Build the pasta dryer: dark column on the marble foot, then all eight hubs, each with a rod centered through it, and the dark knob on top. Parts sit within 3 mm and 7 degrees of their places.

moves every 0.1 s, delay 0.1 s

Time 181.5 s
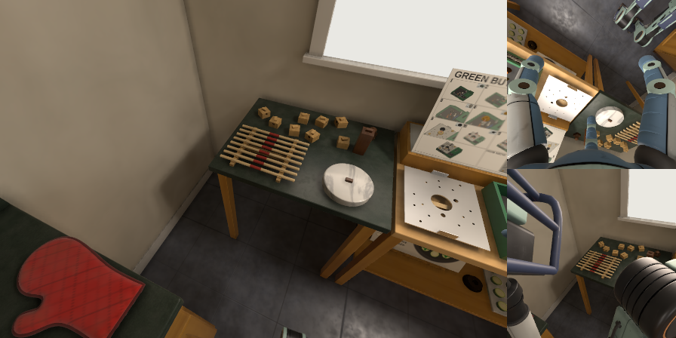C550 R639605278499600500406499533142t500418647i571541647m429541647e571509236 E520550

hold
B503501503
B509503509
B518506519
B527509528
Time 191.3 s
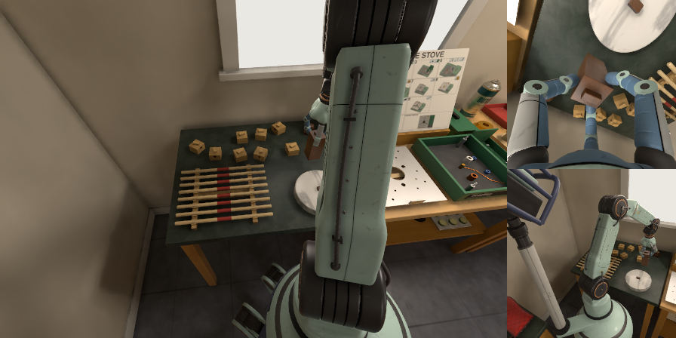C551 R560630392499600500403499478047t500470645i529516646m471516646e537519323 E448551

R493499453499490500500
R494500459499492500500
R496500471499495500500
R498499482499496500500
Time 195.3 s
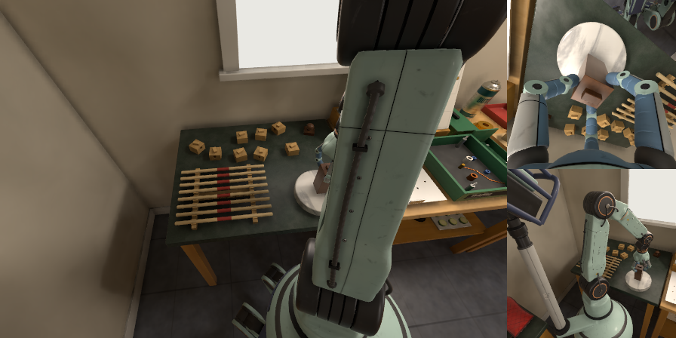C551 R564634359499600501401499488047t500471645i529516646m472516646e535510304 E448551

R500505500
hold
Rt500502500i488498497
hold
R500501499t500501500i491498498m509498498
Ri497499499m503499499
R500501500t500499500i501500500m499500500
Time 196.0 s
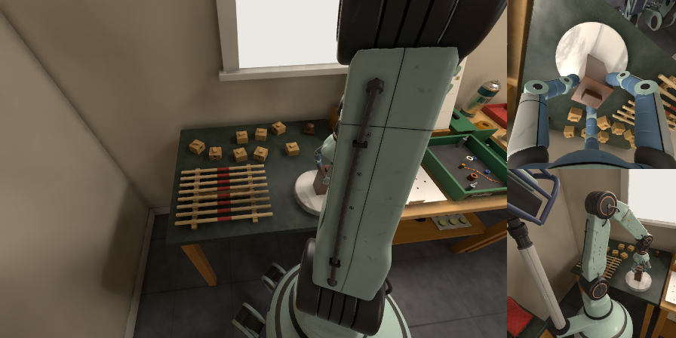C551 R564636359499600501401499488047t500471646i528516646m471517646e535511306 E448551

Rt500498500i502501500m499501500
Ri501501500
hold
hold
R500493500t500496500i503502500m498502500
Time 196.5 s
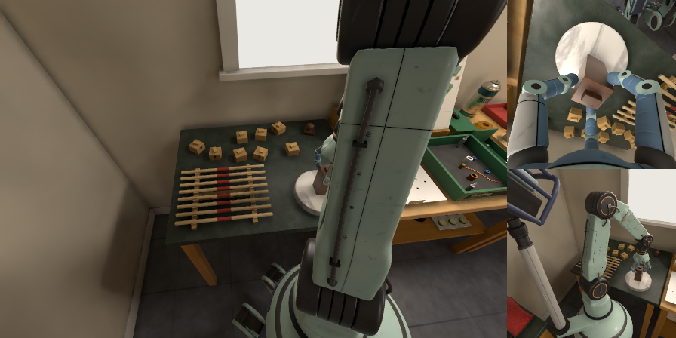C551 R564636359499600501401499488051t500469646i530517646m469517646e535511306 E448551

R500484500m497503500
R500474500500501500500i502501500
R500470502t500503501i497498501m503498501
R503475508500503500500t500503501m503498501
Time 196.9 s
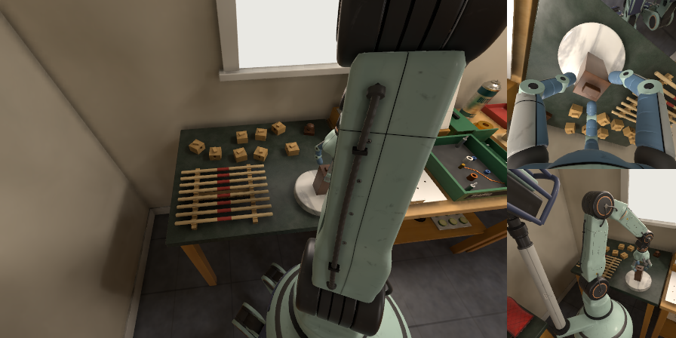C551 R564628359499600501401499488058t500465646i533519646m467520646e533509300 E448551

R506484517500506501500t500503501
R510493530499510501500t500502500i496498500m504497500
R514498540499514500500i498499499m502498499
R516501546500516500500t500505499i493496498m506496498
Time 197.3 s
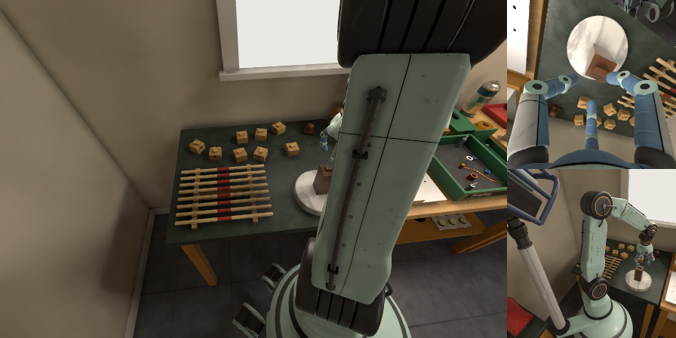C551 R566622367499600500400499497050t500469647i529517647m470517647e535510303 E448551

R516501549500517500500t500502500i498499500m502499500
R515504550500518500500t500504499i494497499m506497499
R513507551501518500500t500498501i501501501m500500501
R508512551501518500500
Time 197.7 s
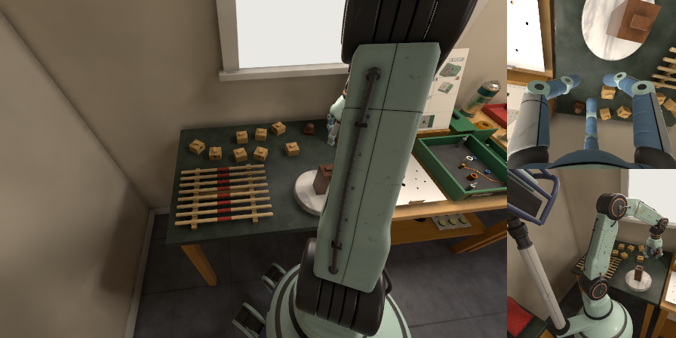C551 R573623387499600499403499523041t500472646i525514646m474515646e542517320 E448551

R504516551501518500500
R500520549501517499500t500499500
R497524548501516499500
R493527545501516500500
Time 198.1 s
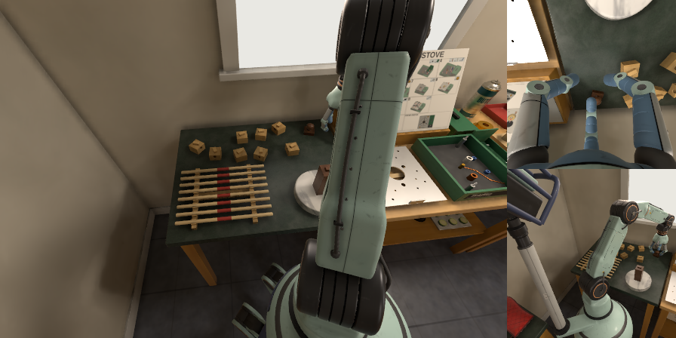C551 R575629409499600499412500548043t500470647i525515647m474515646e547530336 E448551

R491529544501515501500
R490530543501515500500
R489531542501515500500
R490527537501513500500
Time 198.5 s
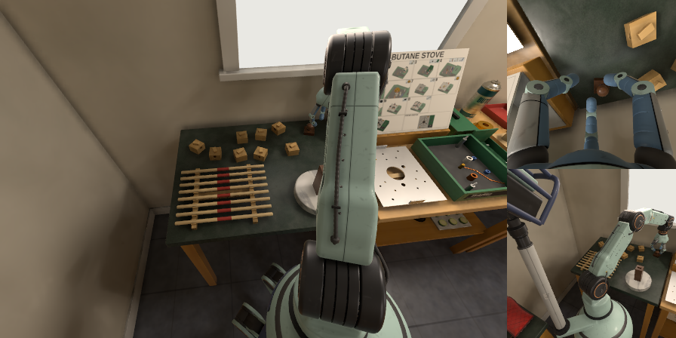C551 R572641429499600498426501567043t500470647i526515647m474515646e549549352 E448551

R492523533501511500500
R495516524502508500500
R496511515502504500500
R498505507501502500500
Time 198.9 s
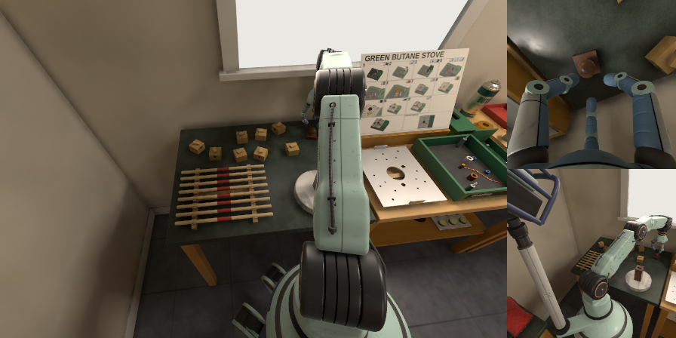C551 R568651442500600499438501579043t500470647i526515647m474515646e551568361 E448551

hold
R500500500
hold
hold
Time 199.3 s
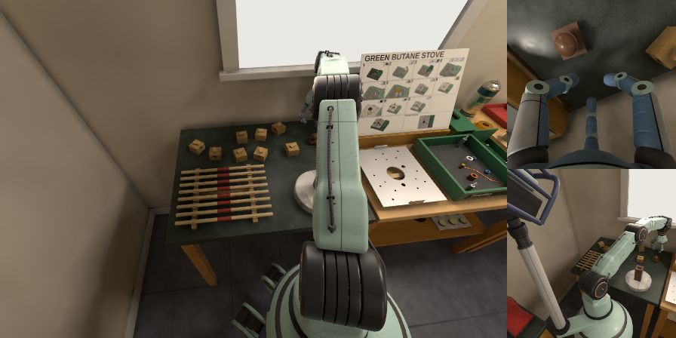C551 R568652444500600499440500580043t500470647i526515647m474515646e551571362 E448551

hold
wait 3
R501497495500502500500
R502493489500504500500
R504489480500507500500
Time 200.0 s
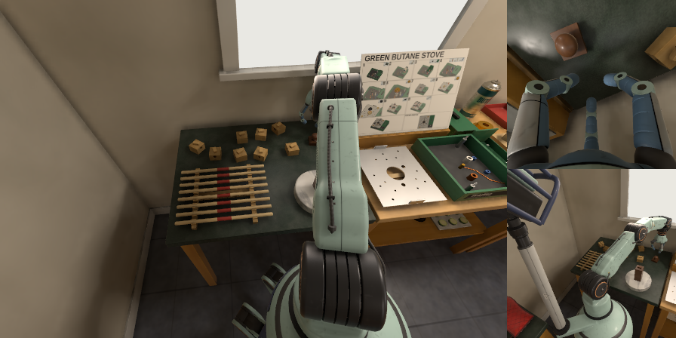C551 R568652443499600500441500580043t500470647i526515647m474515646e550569361 E448551

R504489473500509500500
R504496472500510500500
R504505474499509500500
R504509481499507500500
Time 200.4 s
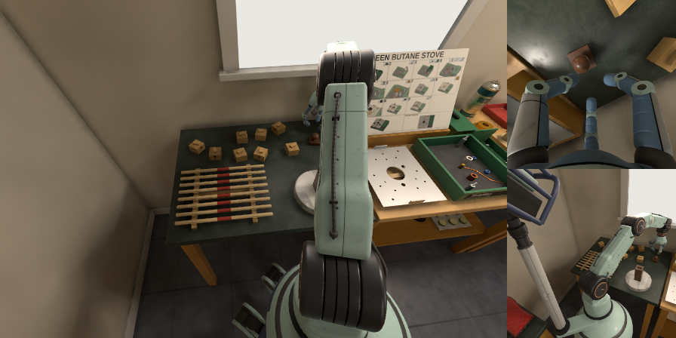C551 R570649433499600500451500587043t500470647i526515647m474515646e549555355 E448551

R502508488500504500500
R501504495500502500500
R500501499
hold
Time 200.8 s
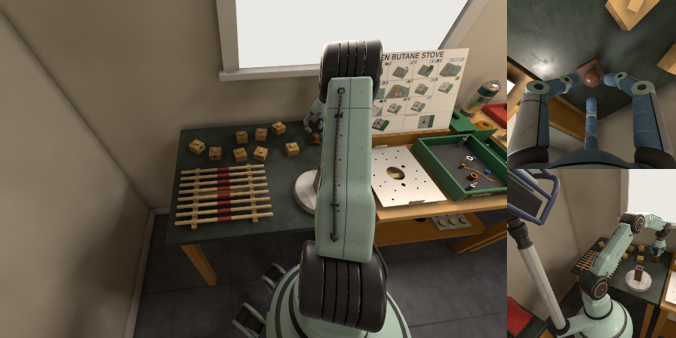C551 R571652427499600500458500591043t500470647i526515647m474515646e549551353 E448551

hold
hold
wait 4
R500505500
R500511500
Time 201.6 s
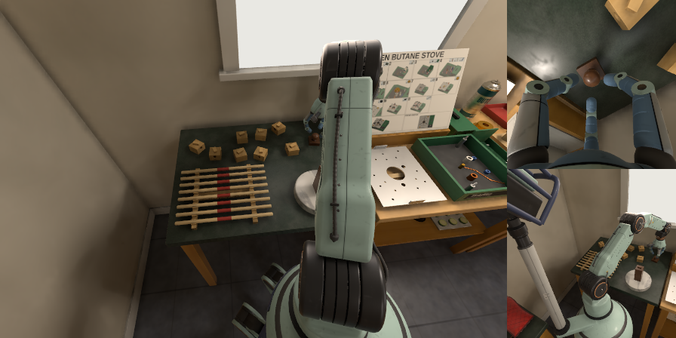C551 R571652428500600500458500591043t500470647i526515647m474515646e549551353 E448551

R499517500
R499519500500499500500t500505500i496497500m504498500
R500516500
R501511500t500505500m504498500
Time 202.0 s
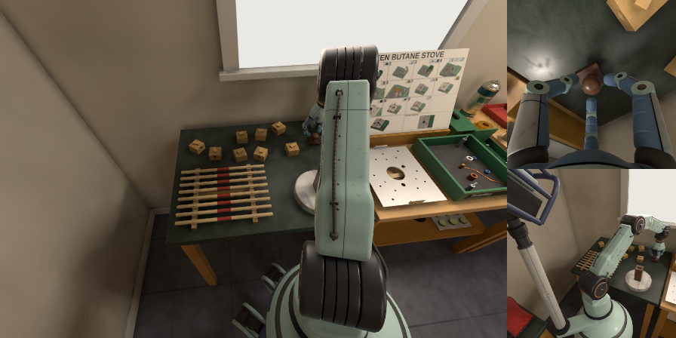C551 R570658427499600500457500590042t500471647i525515647m475514647e549554355 E448551

R500506500t500504498i495497498m505497498
R500502500t500501500i499500500m501500500
Rm500500501
Rt500503501i497499501m502499501
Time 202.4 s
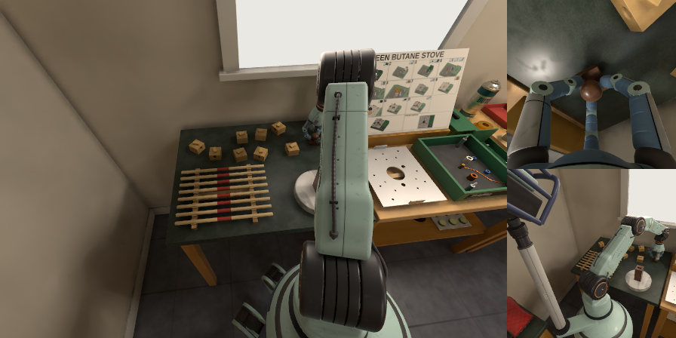C551 R570661428499600500457500590031t500476646i520512646m480512646e549555356 E448551

Rt500504500m504498500
Rt500505500i496497500m505497500
Rt500505500i496497500m504497500
Rt500501500i499499500m502499500
Rt500505498i494496497m506496497
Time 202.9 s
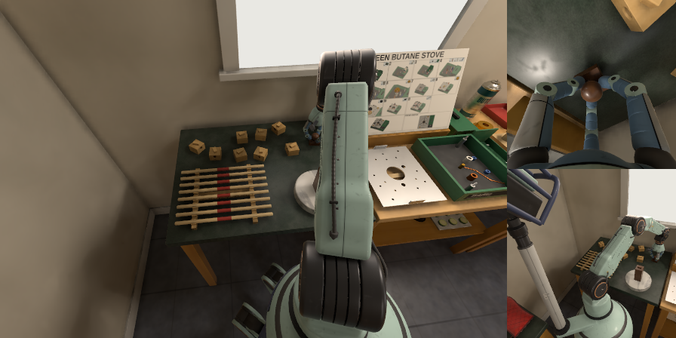C551 R571661428499600500457500590024t500480647i518510647m483510647e549555355 E448551

Rt500509495i488493493m512493493
Rt500513493i483490490m516490490
Rt500512494i484491491m515491491
hold
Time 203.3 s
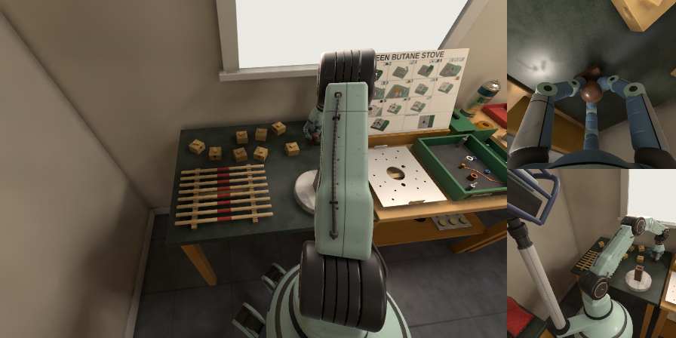C551 R571661428499600500457500590020t500482646i516509646m484509646e549555355 E448551

Ri485492492
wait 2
R499493500
R496484500
R488474501
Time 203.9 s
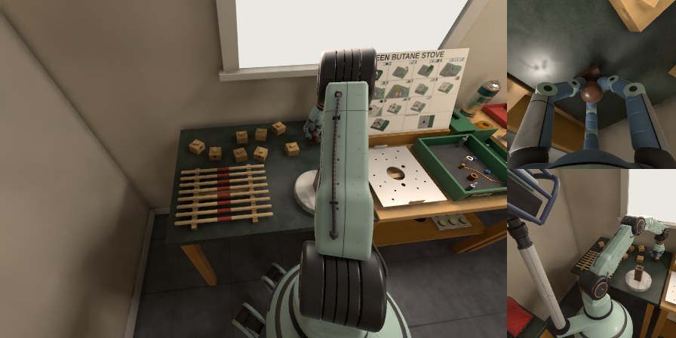C551 R570659427499600500457500590020t500482645i516509646m484509646e549555355 E448551

R479469501500501500500
R469469501
R462474501
R455484502
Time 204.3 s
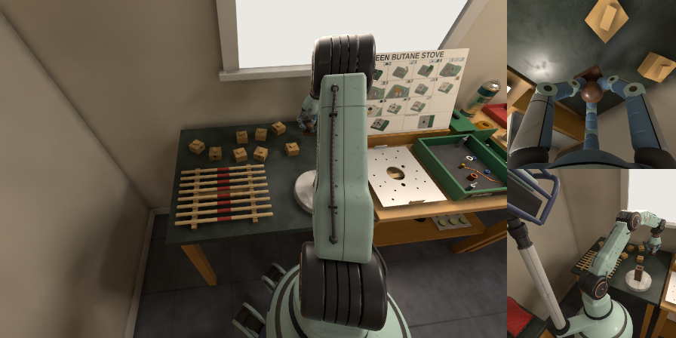C551 R560647428500600500458500591020t500482645i516509646m484509646e544548352 E448551

R451494502499501501500
R448499502
R447500502500501500500
R447500502500501500500
